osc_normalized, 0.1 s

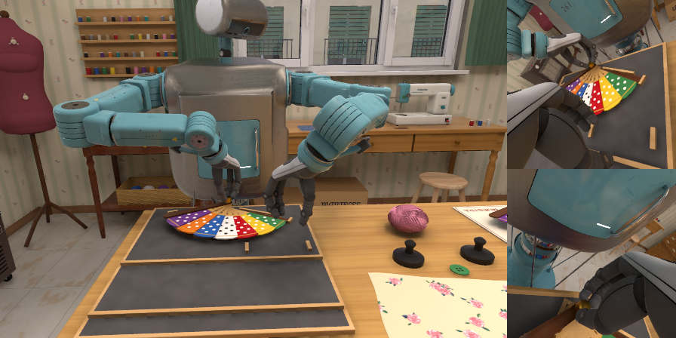R 313 0 57, 1 -1 -100, -81 59 -1, 11, tips 15 35 124, 24 60 125, 7 61 125. L 539 140 104, 1 0 -100, 72 70 1, 42, tips 15 -18 124, 21 -75 125, 4 -75 125. Base. Camera 1112 49 385, -95 3 -30, 3 100 -1

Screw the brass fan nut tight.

[0.000, 0.000, 0.000, 0.003, -0.001, -0.291, 1.00, 0.000, 0.000, 0.000, 0.000, 0.000, 0.000, 0.000, 0.000, 0.000, 0.000, 0.000, 0.000, 0.000, 0.000, 0.000, 0.12, 0.000, 0.000, 0.000, 0.000, 0.000, 0.000, 0.000, 0.000, 0.000, 0.000, 0.000, 0.000]
